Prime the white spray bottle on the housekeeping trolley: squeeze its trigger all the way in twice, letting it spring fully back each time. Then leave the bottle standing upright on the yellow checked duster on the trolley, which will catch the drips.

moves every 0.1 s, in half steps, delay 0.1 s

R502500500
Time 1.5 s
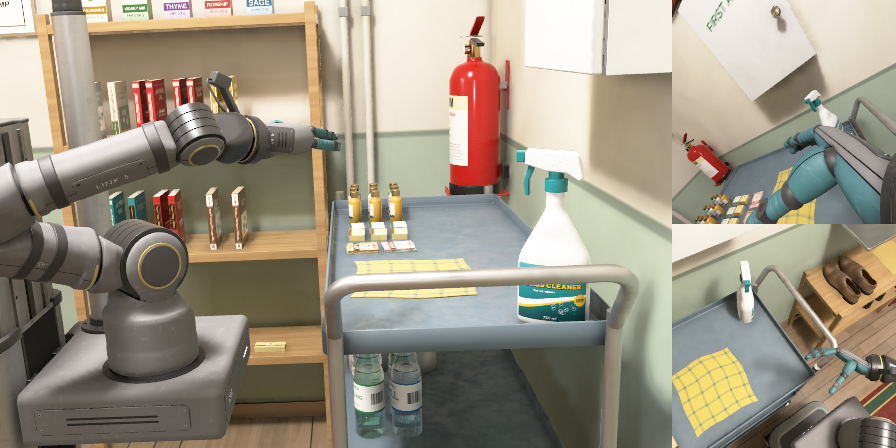C514 R484530521508517598599511490080t513490603i518589604m503590605e383547456

R514500495500498500500
R533502487500494502500
R562506475498490502500
R588510465498490502500
R609514462498494502500
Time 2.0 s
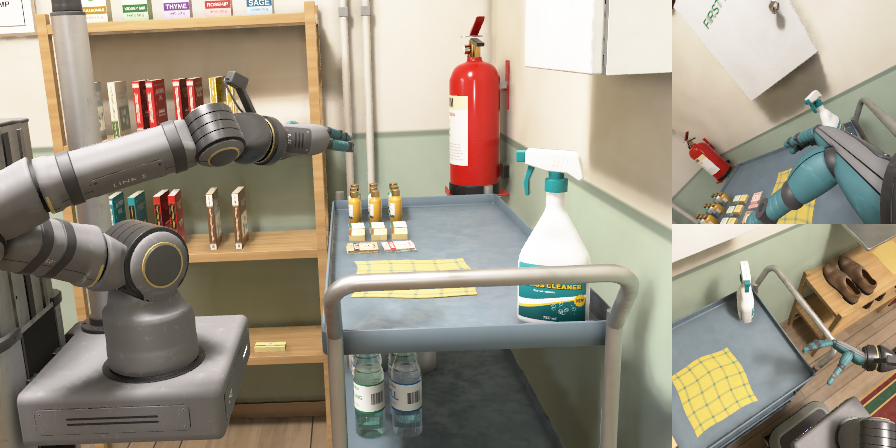C514 R494530517502518598599512496080t513490603i518589604m503590605e393542451

R623520460496502502500
R630524464496512498500e600468476
R632528468496522496500e591472487
R632530472496528496500e584472496
R632532474496532496500e583472504
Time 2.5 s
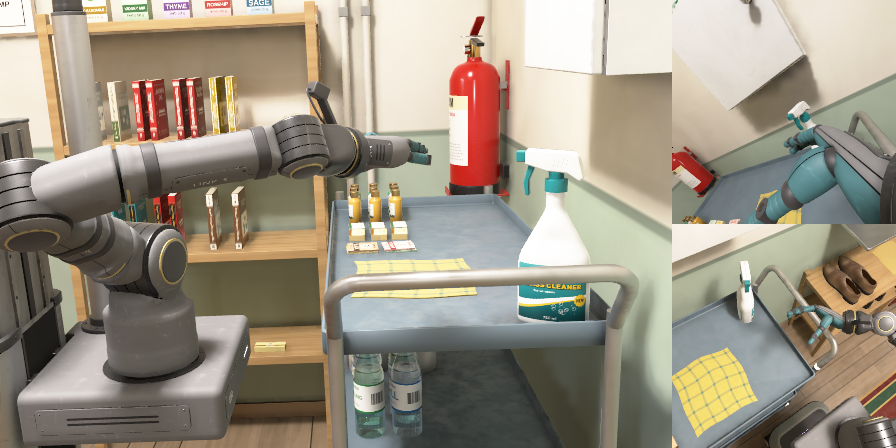C514 R520535510508520598599511489080t513490603i518589604m503590605e413536446

R632532472496532494500
R632532472496530494500
R630530472498524496500
R629530476498520496500
R615526481496516498500
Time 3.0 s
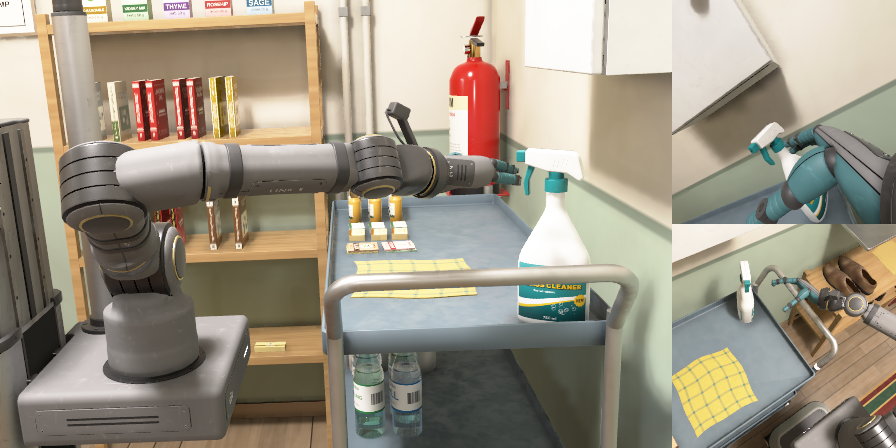C514 R550543504528522593595508469080t513490603i518589604m503590605e434532447

R598522491496514498500
R570514499496514498500
R545510507498512498500
R523506508498510498500
hold
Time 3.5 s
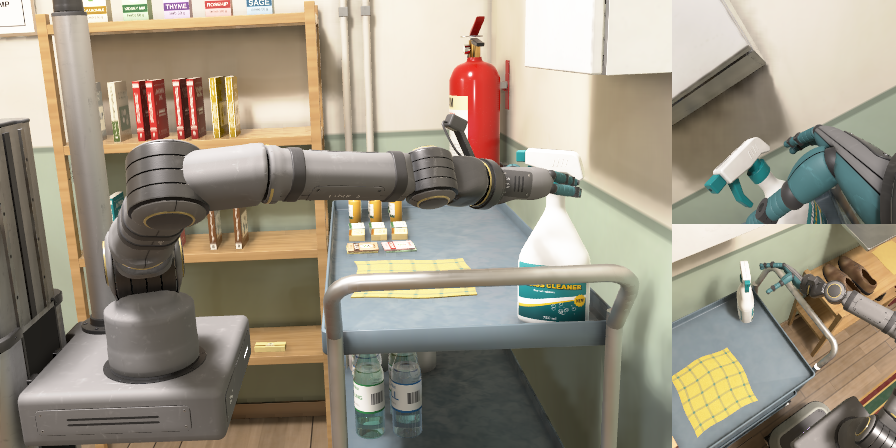C514 R569548503538524589591505460080t513490603i518589604m503590605e451532451

hold
hold
R505506512
R510512527
R517518541
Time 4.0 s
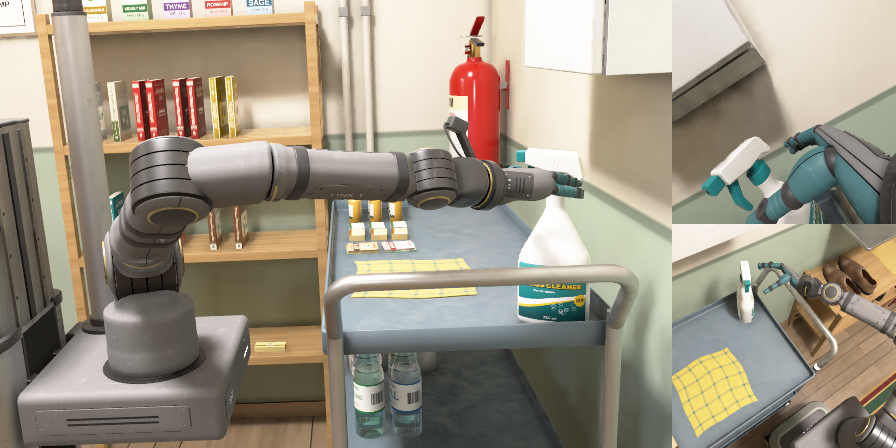C514 R570549505539524589591505459080t513490603i518589604m503590605e452532452

R520518547
R519516543
R515510535
R510506525
R507504517
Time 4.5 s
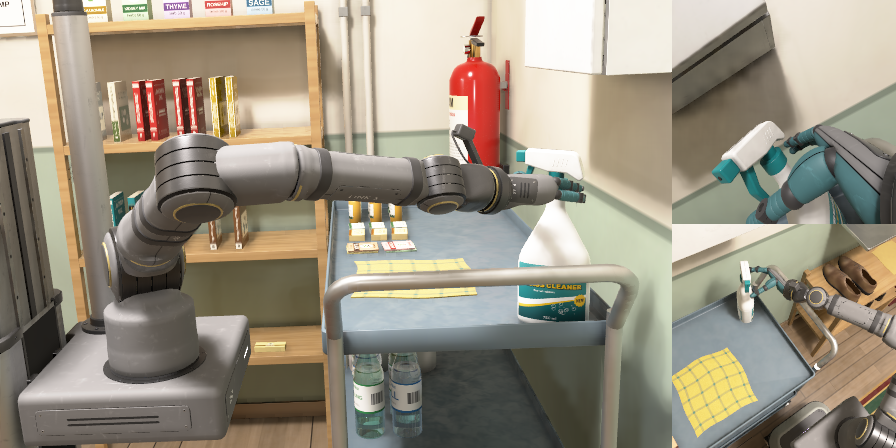C514 R574552514539524589591505459080t513490603i518589604m503590605e458532456

hold
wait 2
Rt500502501i500498501m500497500
Rt500505501i500495501m500495500
Rm500495500
Rt500506500i500495500m500495500
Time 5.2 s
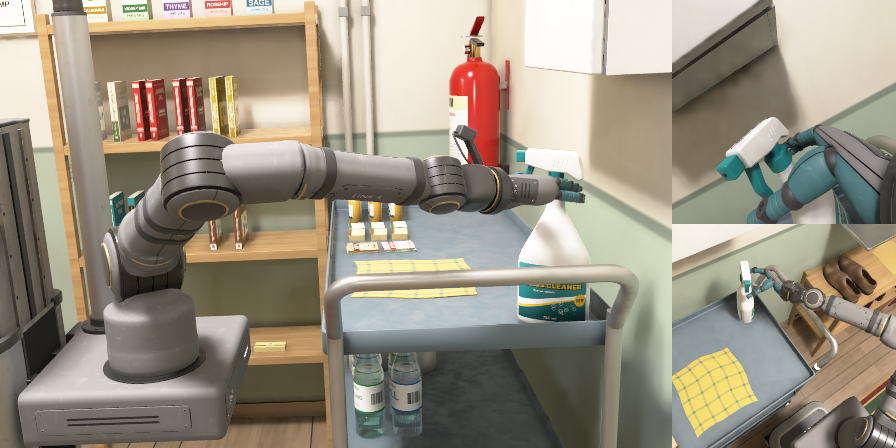C514 R574552516539524589591505459080t513493604i518585605m503586605e459532457

Rt500506500i500495500m500495500
Rt500506500i500495500m500495500
Rt500506500i500495500m500495500
Rt500506500i500495500m500495500
Rt500506500i500495500m500495500
Rt500506500i500499500m500495500
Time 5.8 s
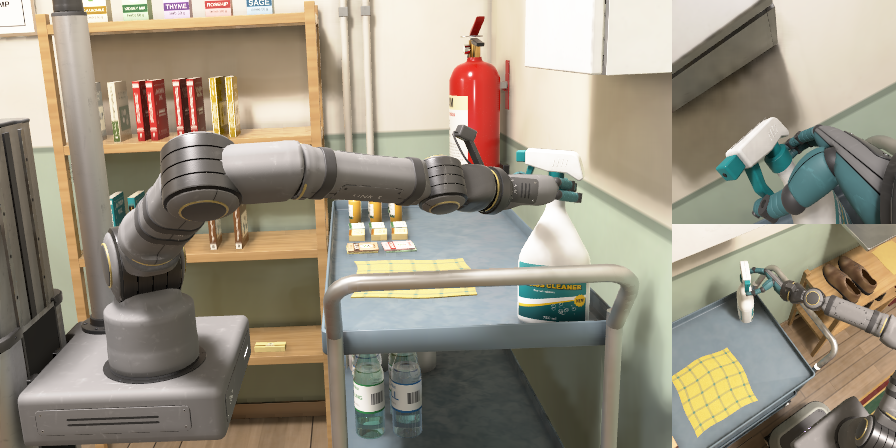C514 R574552516539524589591505459062t513502604i518577605m504578605e459532457

Rt500506500m500495500
Rt500501500i500499500m500499500
Rt501515499i500489500m500496499
Rt502529496i499479499m500490499
Rt503540490i499472497m500486498
Rt504535491m500487498
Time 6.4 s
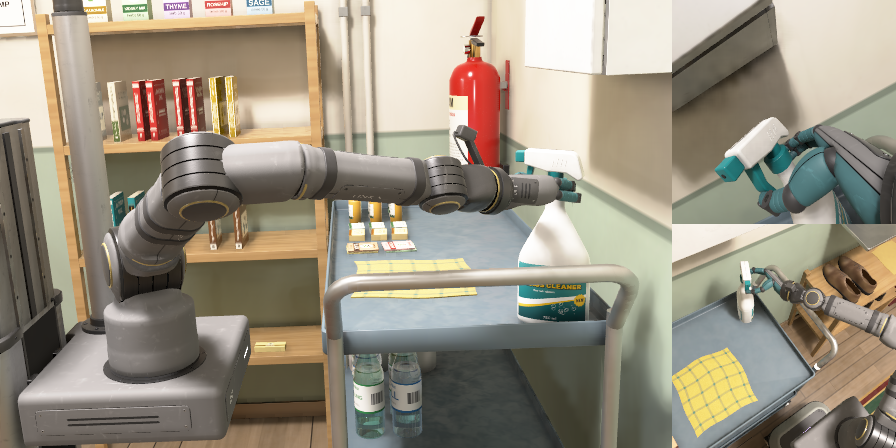C514 R574552515539524589591505459047t511513604i518573605m504572605e459532457

Rt505532488i499471493m500483496
Rt506532489i499470493
Rt506532488
Rt507533488m500485497
Rt505527492i500479496m500489498
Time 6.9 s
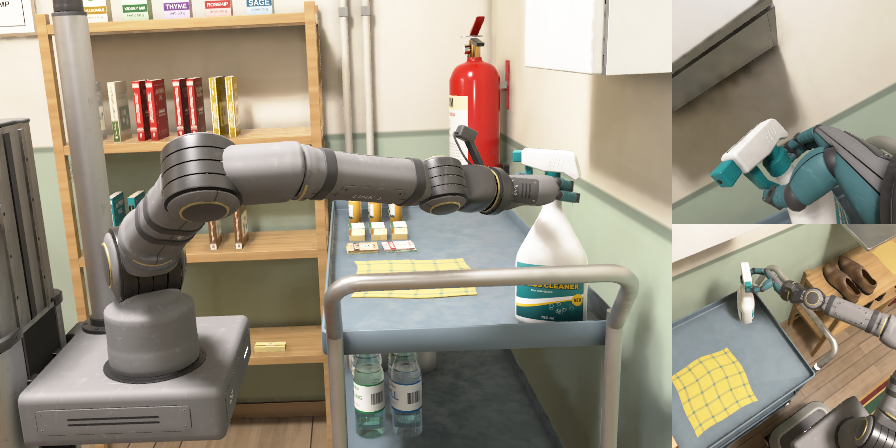C514 R574552515539524589591505459040t510515604i517569605m503568605e459532457

Rt502510499i500493500m500497500
Rt499500500i500501500m500501500
Rt500499500i500502500m500502500
Rt500500499i500502500m500502500
Rt500504500i500501500m500501500
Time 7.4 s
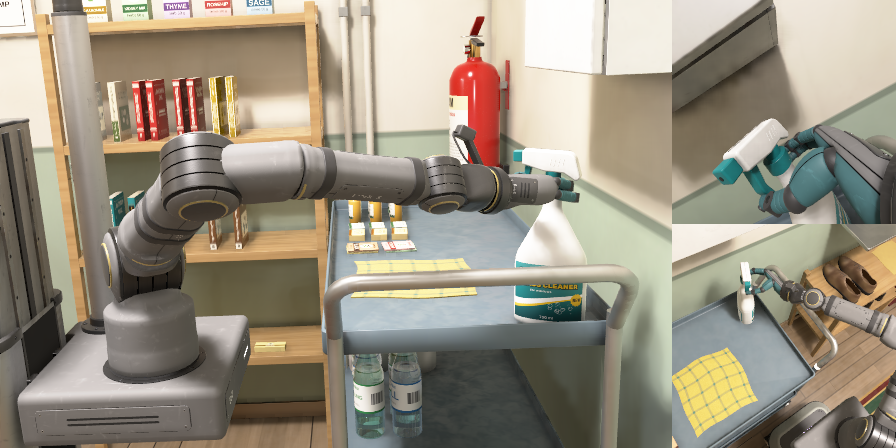C514 R574552516539524589591505459054t511506604i517574605m503572605e459532457

Rt500501500i500503500m500504500
Rt501494500i500509500m500510500
Rt501488499i500513499m501517499
Rt502482498m501515500
Rt502484497i500506499m500508500
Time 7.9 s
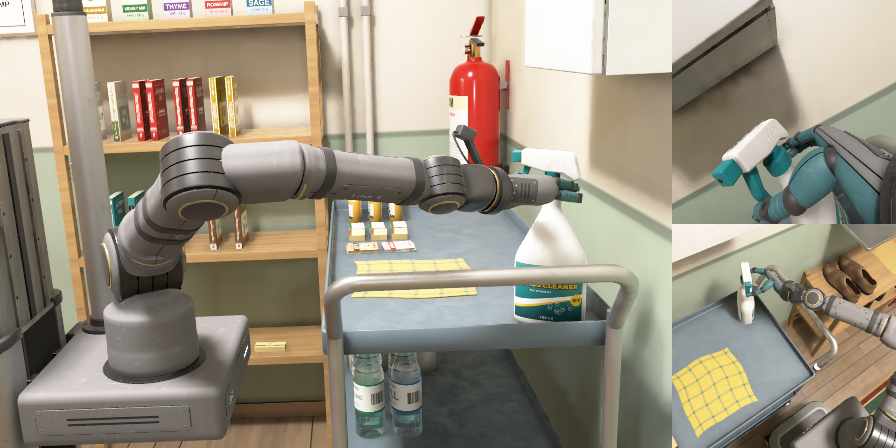C514 R574552515539524589591505459075t512497604i518586605m503586605e459532457

Rt501493499
Rt500501500
Rm500499500
Rt500503501
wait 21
Rt500508501i500497501m500497500
Rt500510501i500495501m500495500
Ri500495501m500495500
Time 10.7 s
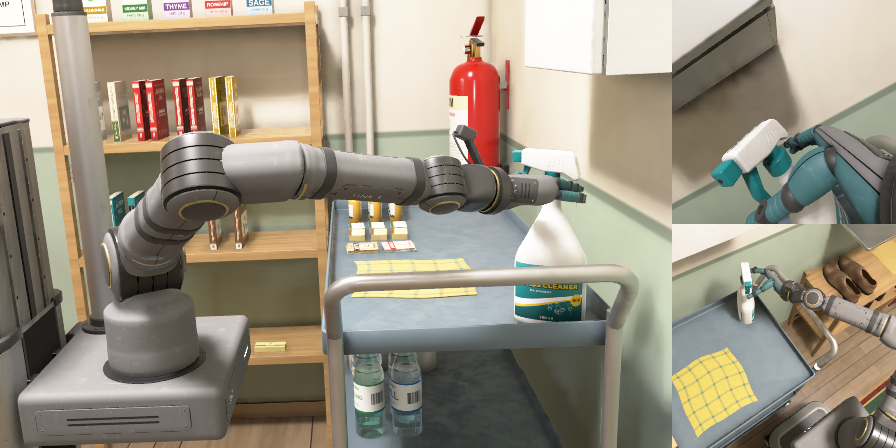C514 R574552516539524589591505459080t513491604i518588605m503589605e459532457

Rt500506500i500497500m500495500
Rt499506500i500501499m500495500
Rt499502500m500495500
Rm500495500
Rm500495500
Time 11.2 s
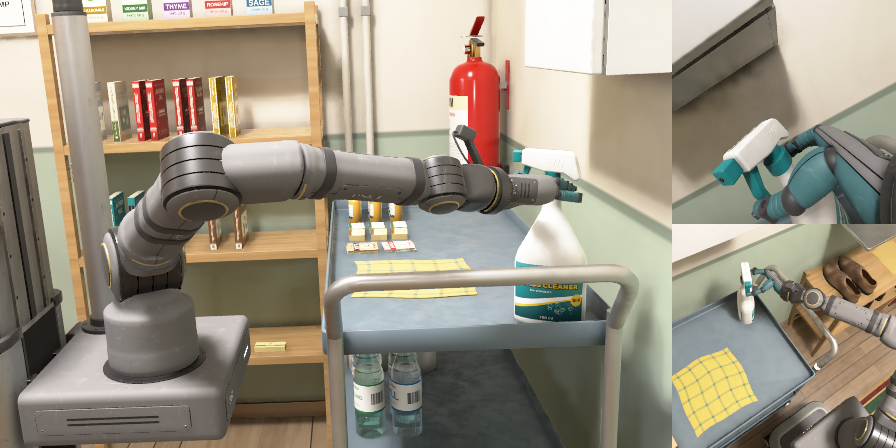C514 R574552516539524589591505459067t513500604i517579607m503580605e459532457

Ri500508498m500495500
Rm500495500
Rm500495500
Rm500495500
Rm500495500
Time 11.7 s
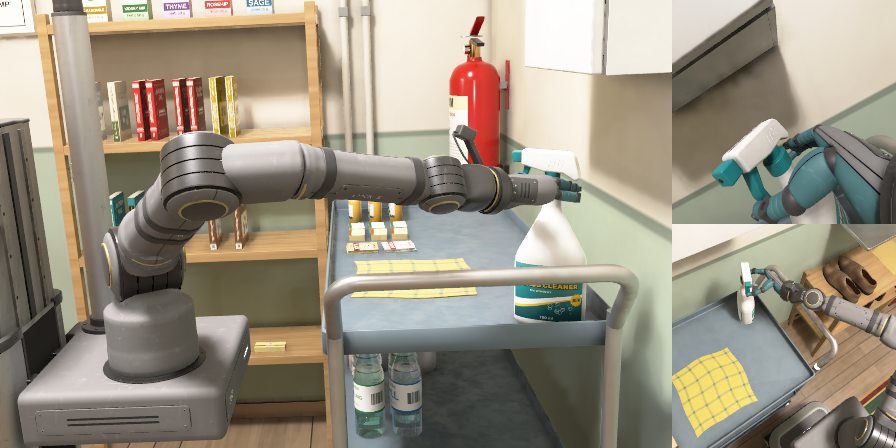C514 R574552516539524589591505459067t513500604i517586605m504574605e459532457

Rm500495500
Rt500503500m500500501
Rt501517500i500491502m500496499
Rt502532497i500481503m500491498
Rt503542493i500474503m500486497
Rt502535493i500480501m500484496
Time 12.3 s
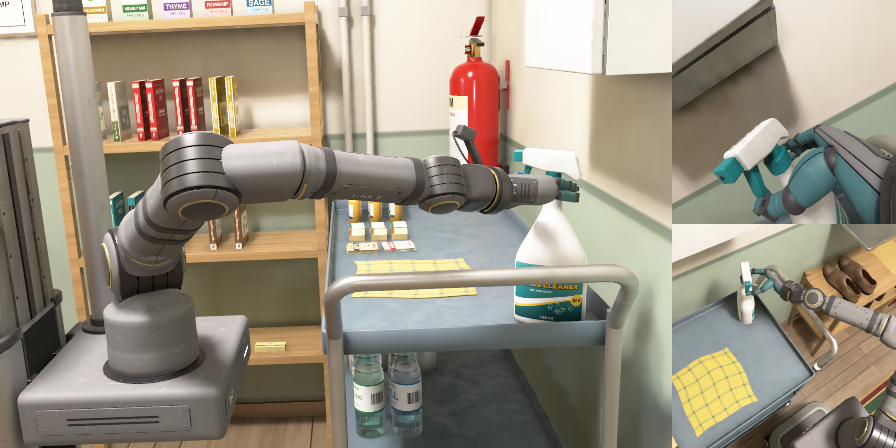C514 R574552516539524589591505459050t512511604i517575607m504572605e459532457

Rt504530490i500479496m500476494
Rt505530489i499479495
Rm500476494
Rt506533489i499484497m501479494
hold
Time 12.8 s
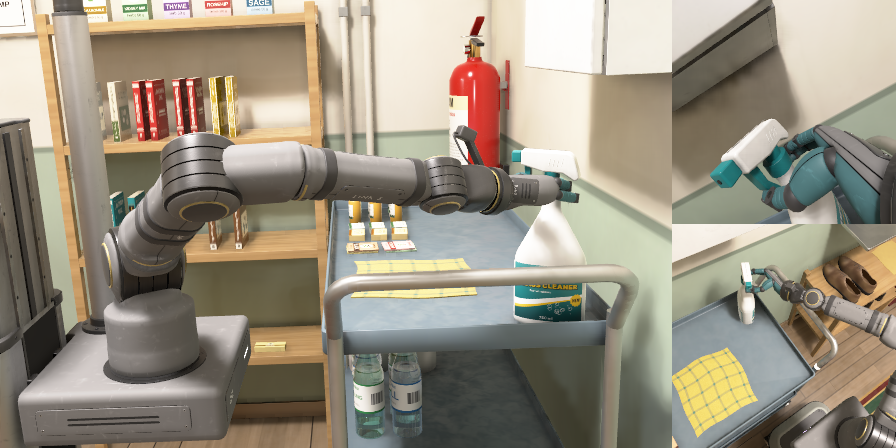C514 R574552515539524589591505459040t510514604i517568606m503567605e459532457

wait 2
Rt503518496i500492499m500490498
Rt499500500i499500500m500499500
Rt500499500i500501500m500501500
Rt500499500i500501500m500501500
Rt501503500i500501500m500501500
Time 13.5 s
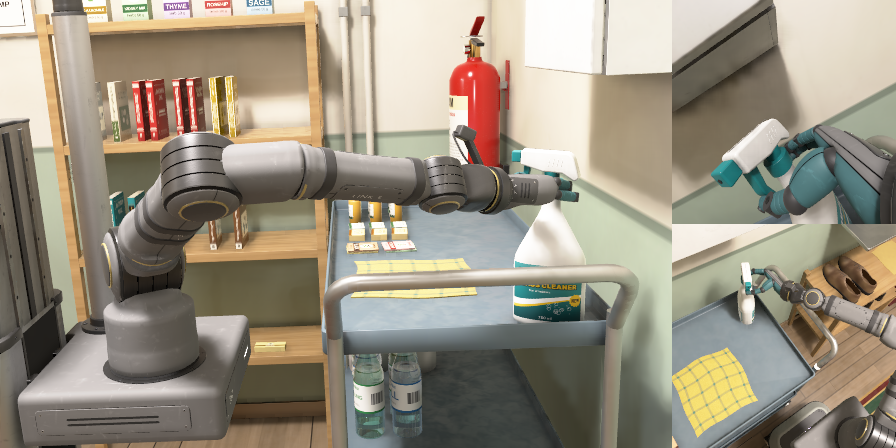C514 R574552516539524589591505459052t510506604i517571606m504570605e459532457

Rt500504500i500501500
Rt501499500i500505499m500506500
Rt501494500i501510499m500513500
Rt501489500i501516498m499520499
Rt502484498i501511499m499515500
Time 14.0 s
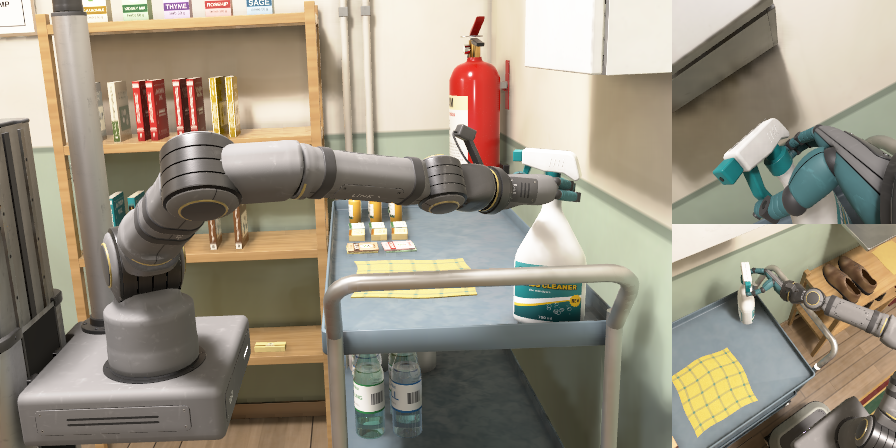C514 R574552516539524589591505459067t512499604i517579606m504580606e459532457

Ri500507498m500507499
Rt500496499i500501500
Rt500501500m500499500
hold
hold
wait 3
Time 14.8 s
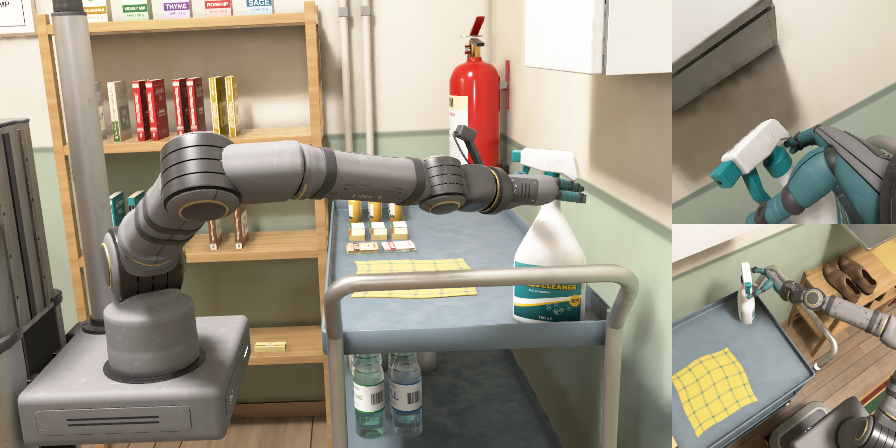C514 R574552516539524589591505459080t513489603i518589604m503590605e459532457

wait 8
R500508500500500498500
R502522498498500496500
R506530494497500492500
R511530489
R513520489498500496500
R510510493498500498500
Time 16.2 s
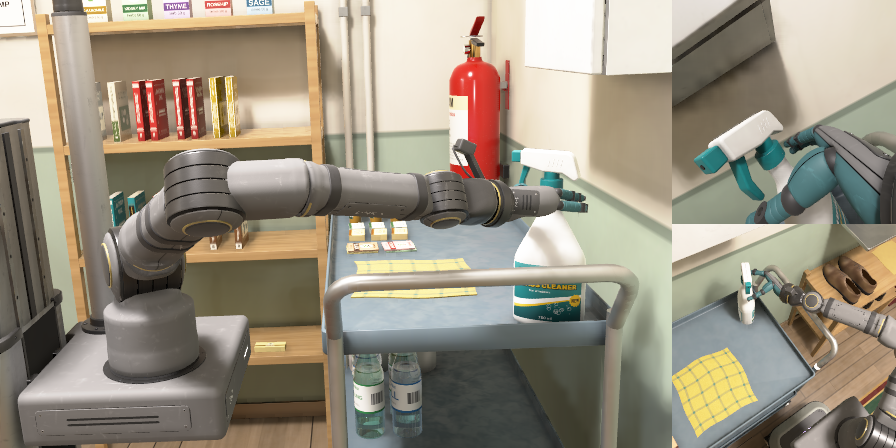C514 R575557515540524589591501459080t513489603i518589604m503590605e460537454

hold
hold
hold
R500500500
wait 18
Rt499505502i500496501m500498500
Rt499511502i500493501m500495500
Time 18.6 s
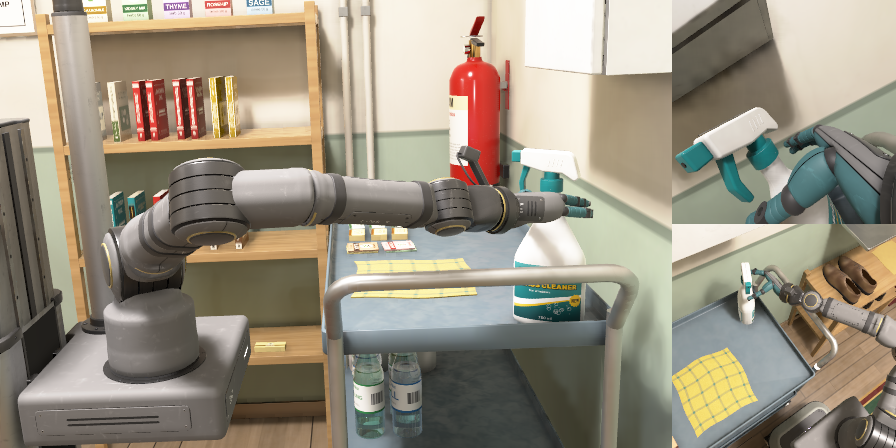C514 R576558514540524588591500459080t513489603i518589604m503590605e461538454

Rt500510501
Rt500506500i500495500m500495500
Rt500503500i500495500m500495500
Rt500505500i500495500m500495500
Ri500495500m500495500
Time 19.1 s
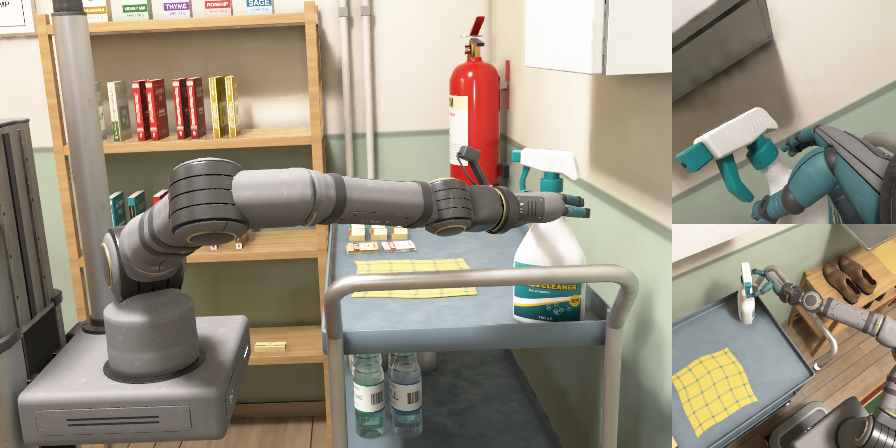C514 R576558514540524588591500459066t513501605i518578605m504582605e461538454

Rt500504500i500495500m500495500
Rt500504500i500495500m500495500
Rt500504500i500495500m500495500
Rt500504500i500495500m500495500
Rt500504500i500495500m500495500
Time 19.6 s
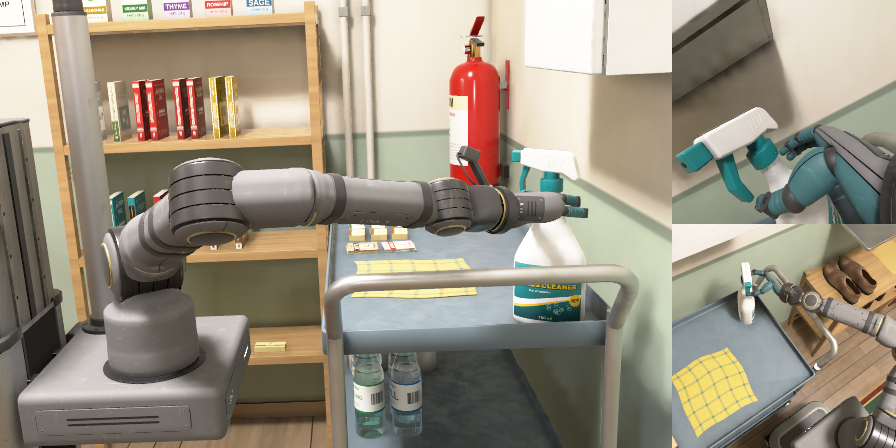C514 R576558514540524588591500459054t513507605i518571605m504575605e461538454

Rt500504500i500495500m500495500
Rt500504500i500495500m500495500
Rt500504500i500495500m500495500
Rt500504500i500495500m500495500
Rt500504500i500495500m500495500
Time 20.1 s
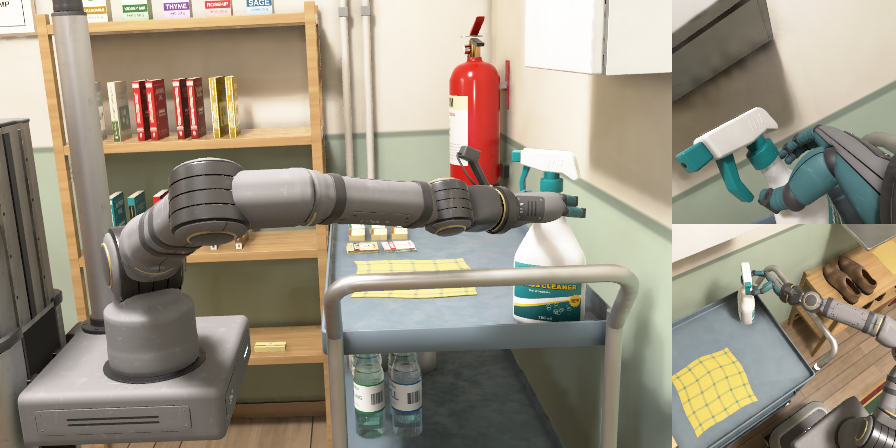C514 R576558514540524588591500459041t513512605i518564605m504568605e461538454

Rt500504500i500495500m500495500
Rt500504500i500495500m500495500
Rt500504500i500495500m500495500
Rt500505500i500499500m500495500
Rt500505500m500495500
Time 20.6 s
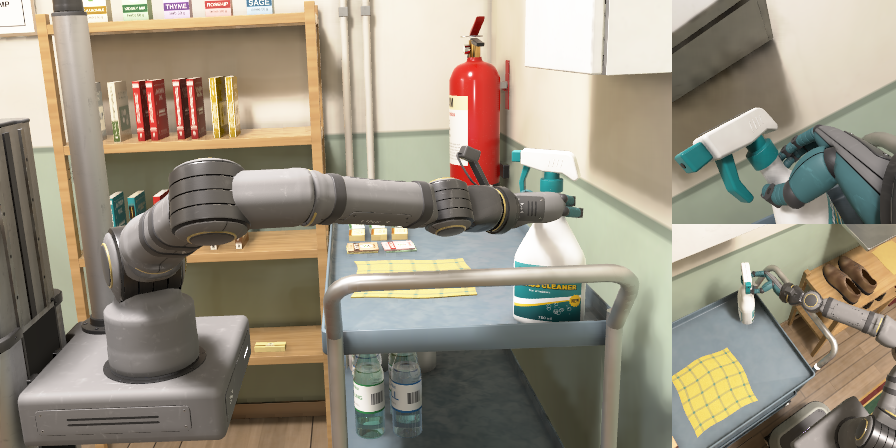C514 R576558514540524588591500459028t513518605i518558606m504560605e461538454

Rt500505500m500499500
Rt501510498i500490498m500496499
Rt502524492i499481494m500492497
Rt504535484i499474489m500486494
hold
Rt504535484i499473489m500486495
Ri498474489
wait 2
R500484500
R500468502
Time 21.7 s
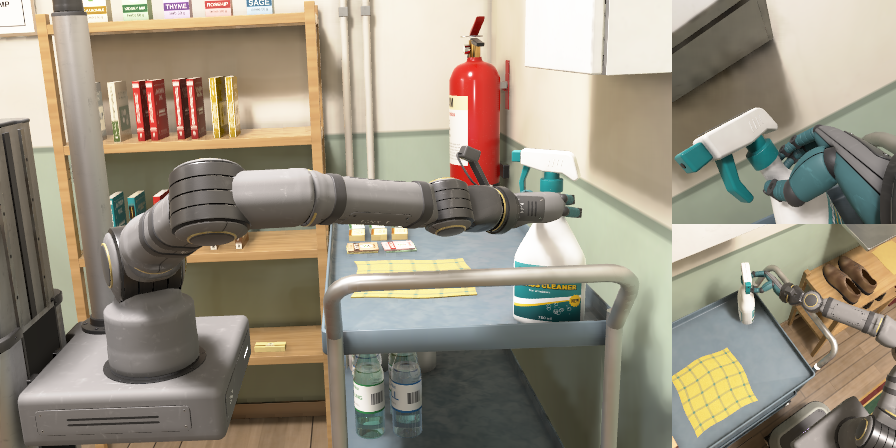C514 R576558514540524588591500459023t513521604i520556605m504558605e461539454

R500454500
R498456500
R498468498t508536483i497476490m500485494
hold
hold
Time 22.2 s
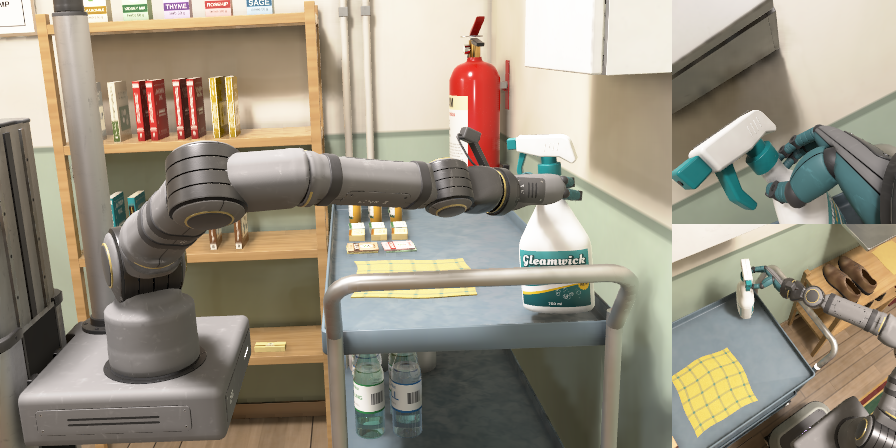C514 R576552514540525588591500459023t510521604i520555605m503559606e460534456

hold
Rt509536483
hold
R498494498
Rt510537483i495476489
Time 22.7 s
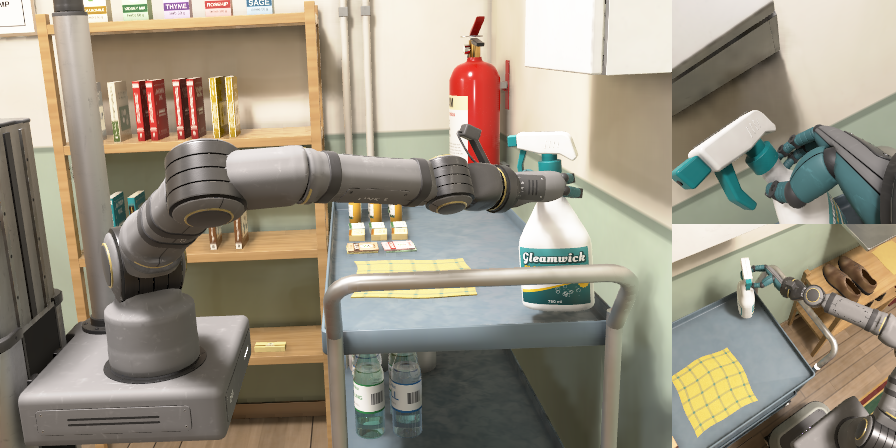C514 R576551514540524588591500459023t510520604i521555605m503558605e460534456

hold
hold
R496496500
R496496502
R491496509
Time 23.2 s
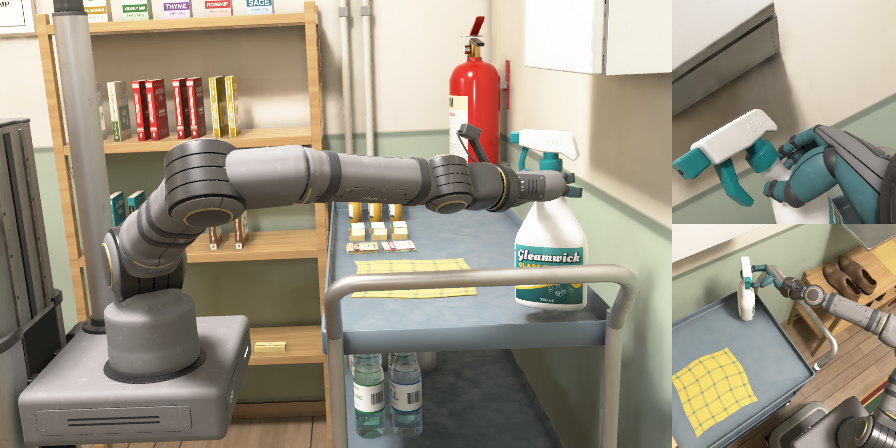C514 R576551514540524588591500459023t512520605i521555605m503558605e460533456

R487496517
R478496528500498500500
R471496538t509537482i496475488
R460496551500496500500
R453494564500496500500
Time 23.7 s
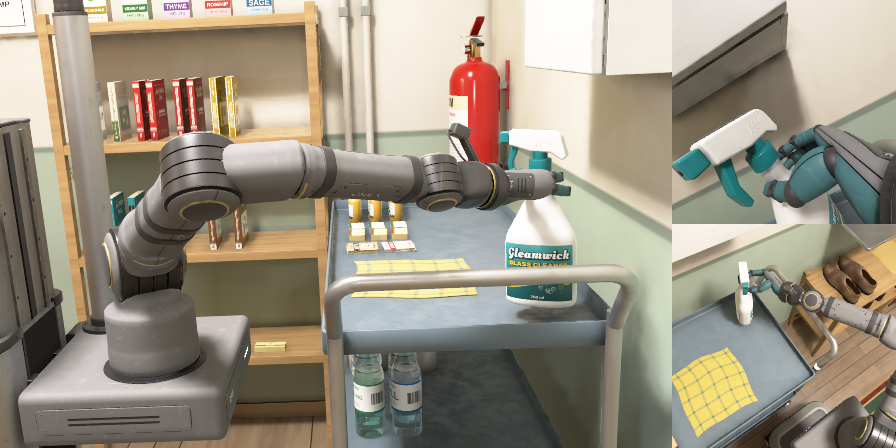C514 R572551520539525589591500459023t512520605i519555605m503557605e458530457

R444496575500494500500
R438496585500494500500i499475489m502488495
R433496591502494500500
R429496596502492500500
R427496598500492500500i501476490
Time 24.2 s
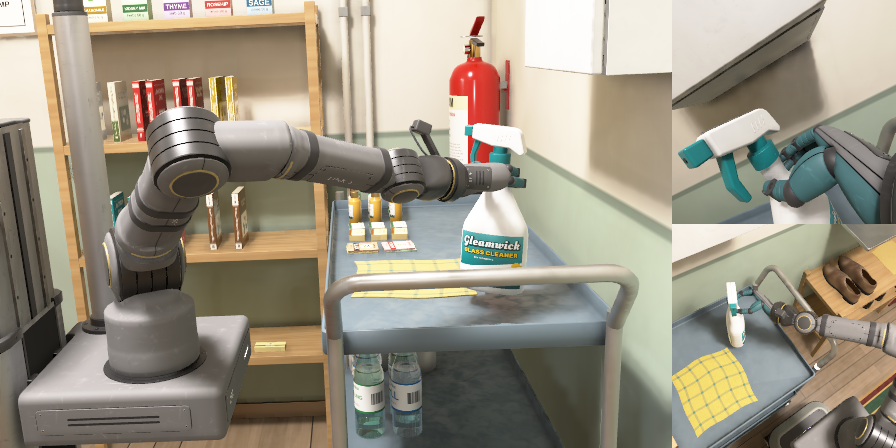C514 R560551537536524590593500463023t513520605i516556605m504556605e455524461

R429496596500492500500
R433496593500494500500
R436498587500494502500
R442498579500494502500
R449498566
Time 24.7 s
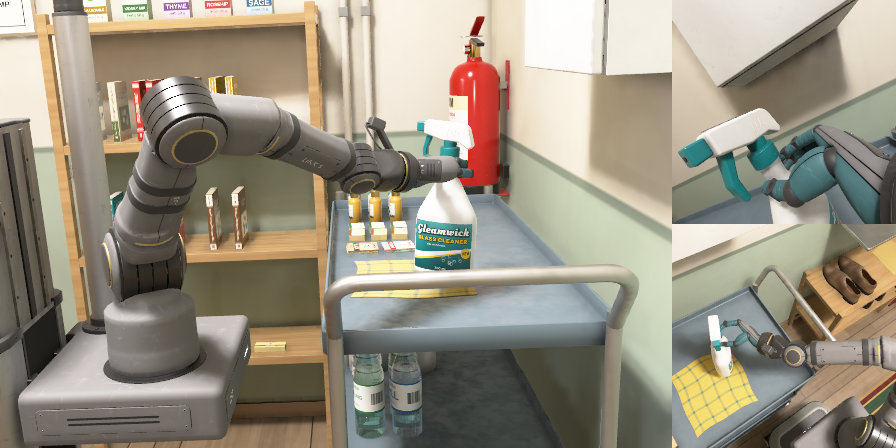C514 R542551561531525592595500468023t514520605i517556605m504556605e452515472

R460502553500496500500
R467508543
R478516530
R485522519502498500500
R493526509
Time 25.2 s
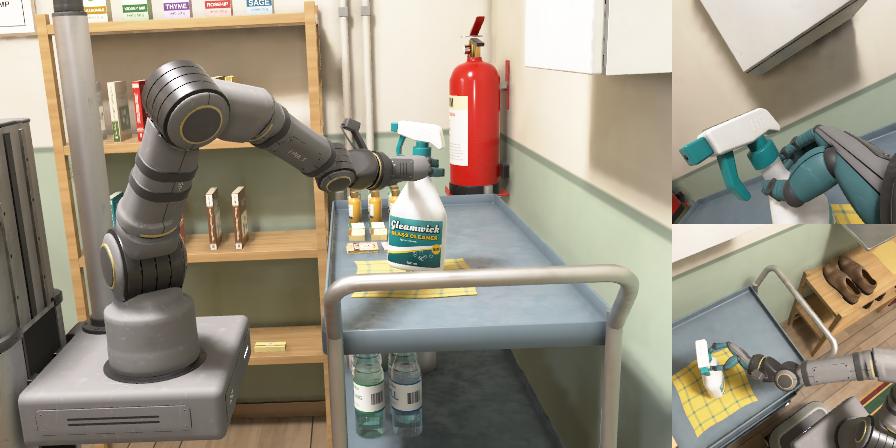C514 R534553571529525592595500470023t514520605i517556605m504556605e452512478

R496522502t505537482i499475489m500490496
R498516498
R498508498e502498506
Re498496506
hold
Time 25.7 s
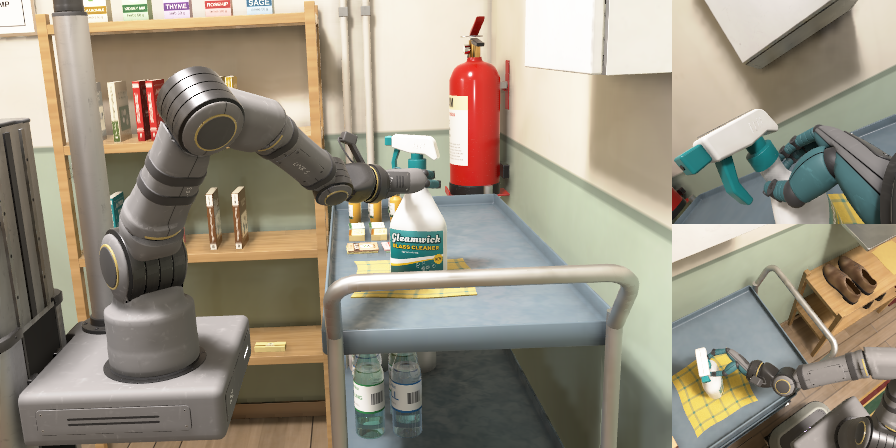C514 R533558573528524593596500471023t512520604i519555605m505557605e456514477

hold
R500500498t506529489i498480492m499491497
Rt502510498i499493498m500497499
Rt500499500i500501500m500501500
hold
Rt500499500i500502500m500502500
Rt500499500i500502500m500502500
Rt500495500i500506500m500506500
R502500500t500492499i499509499m499509500
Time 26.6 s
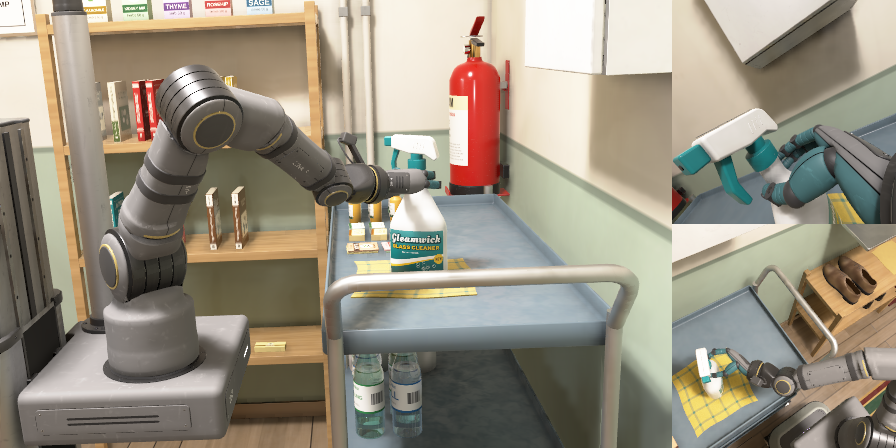C514 R533558573528524593596500471029t513517605i520559606m505560605e456514478

Rt500495499i499507499m499507500
Rt500498500i498504500m499503500
hold
R500500498
Rt500501500m500499500
hold
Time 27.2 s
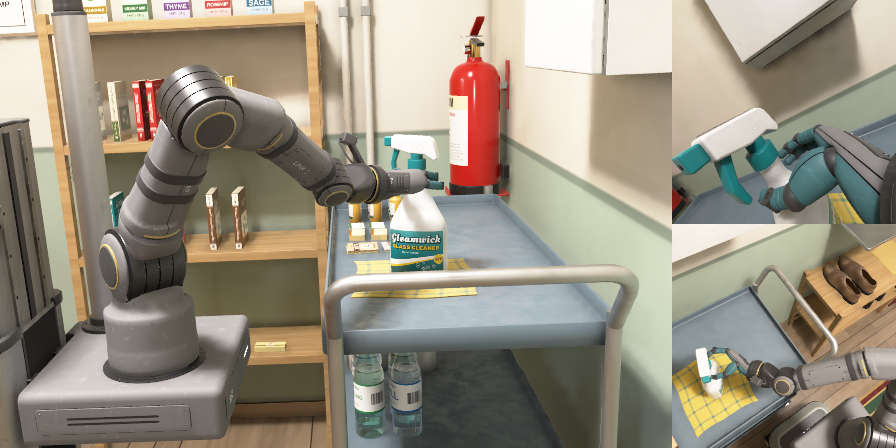C514 R533558573528524593596500471042t512512605i518567606m504567605e456514478

R500500496
R499498490
R497496482
R492492473
R489490467
R489490467
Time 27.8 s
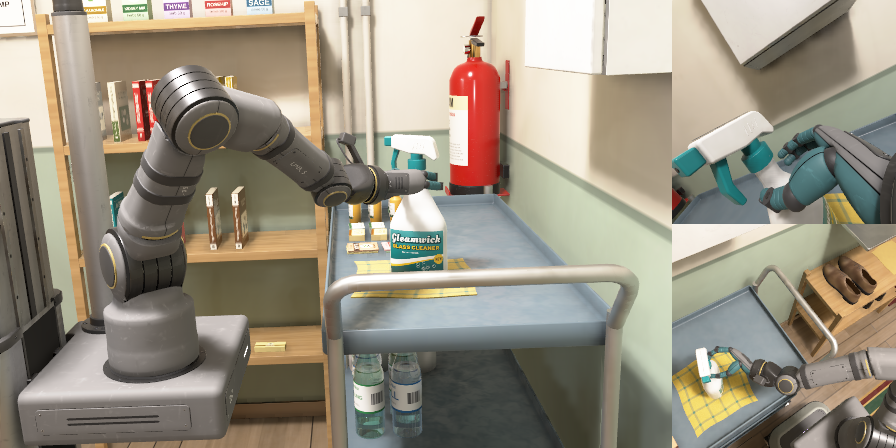C514 R532557569528524593596500471041t512512604i518567606m504566605e453514474

R492492471
R494496480
hold
hold
R502498500
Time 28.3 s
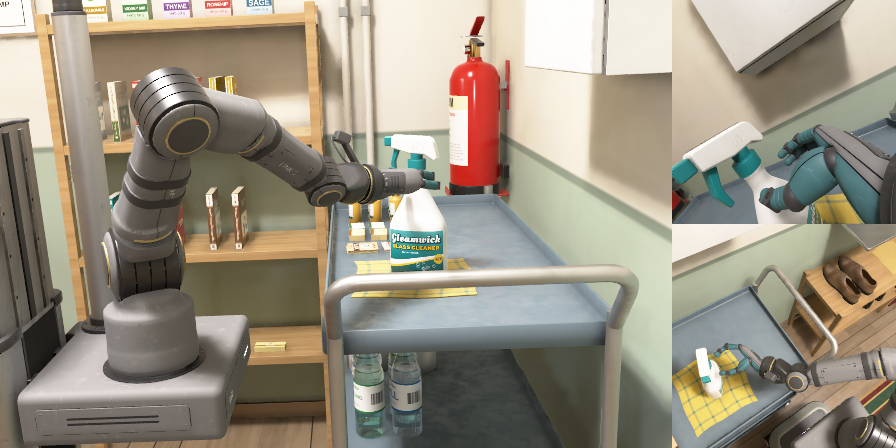C514 R530556565528524593596500471041t512512604i518567606m504566605e450514471

hold
R500496498t500497500i500503500m500503500
R497488486t500492500i500508500m500509500
R494476472t500486500i500513500m500514500
R489464461t500483500i500517500m500517500
R486458453t500484499i500513499m500516500
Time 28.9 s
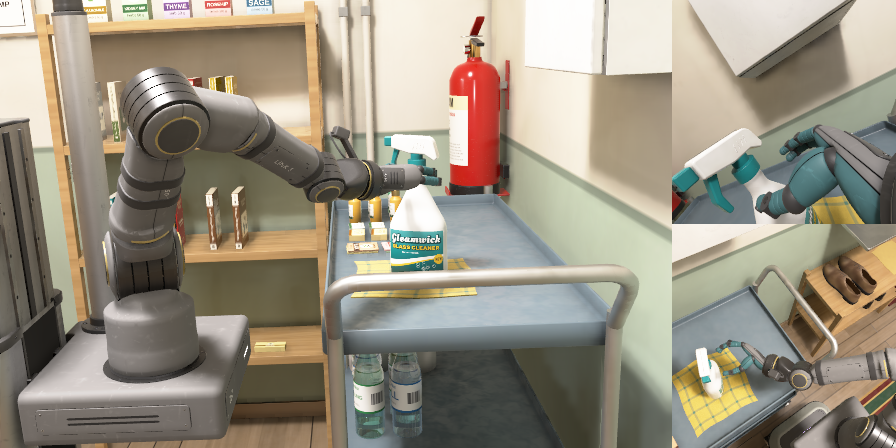C514 R529552561528524593596500471066t512500605i518579606m504579605e445514468

R486454451i500509498
R486454451500500500500i500504499
R487460457i500503499
R489468467
R496480480
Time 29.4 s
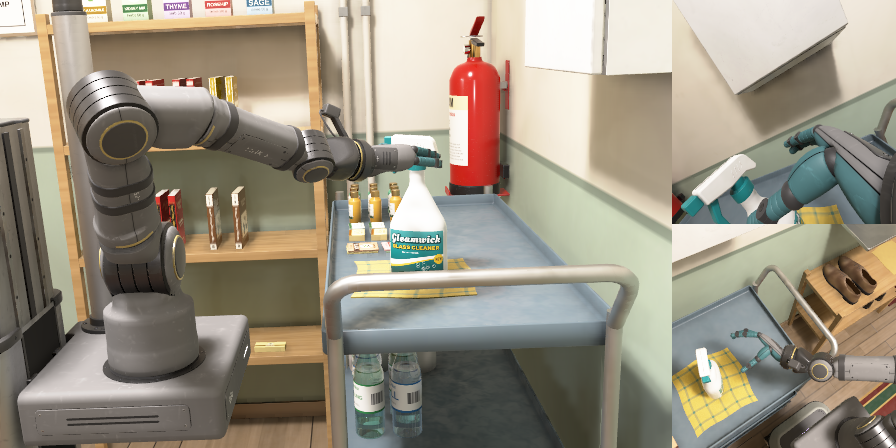C514 R526544551529524593596500471080t512490603i518589604m504589605e433514464

hold
hold
hold
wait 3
R502502498
hold
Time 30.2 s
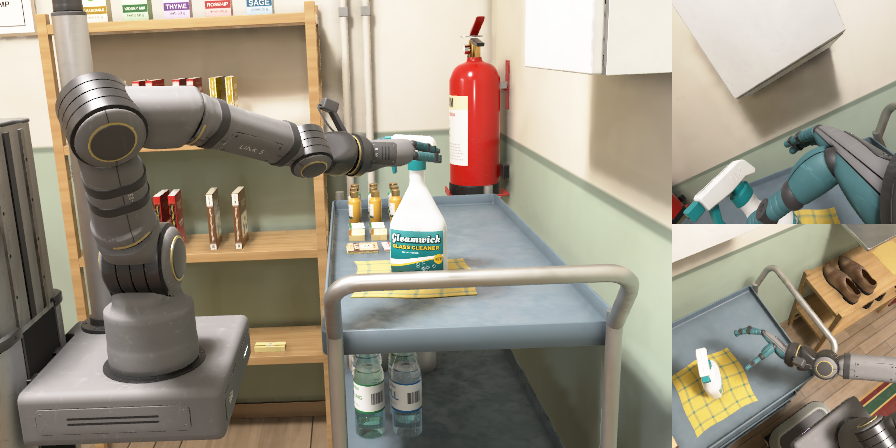C514 R526542550528524593596500471080t512490603i518589604m504589605e431515463

hold
R502500500
hold
hold
hold
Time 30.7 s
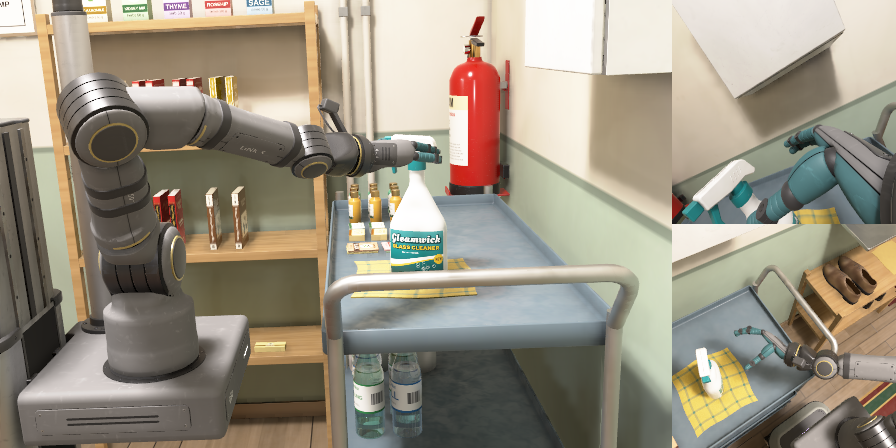C514 R526542549528524593596500471080t512490603i518589604m504589605e431515463

hold
hold
hold
hold
hold
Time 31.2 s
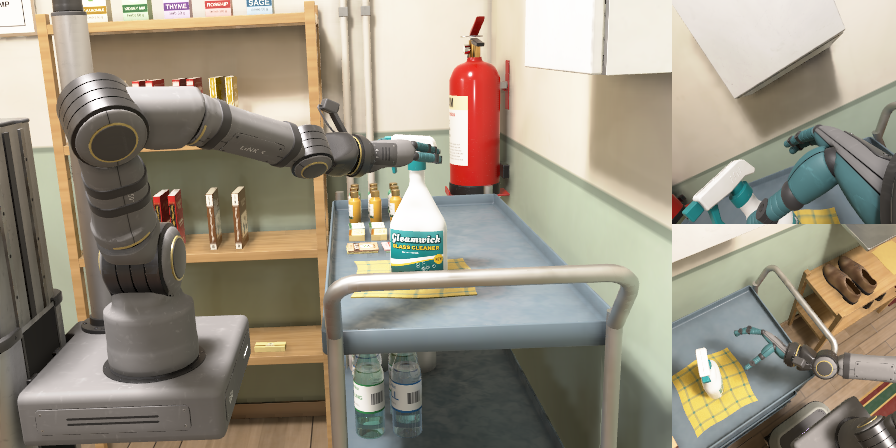C514 R526542549528524593596500471080t512490603i518589604m504589605e431515463

done
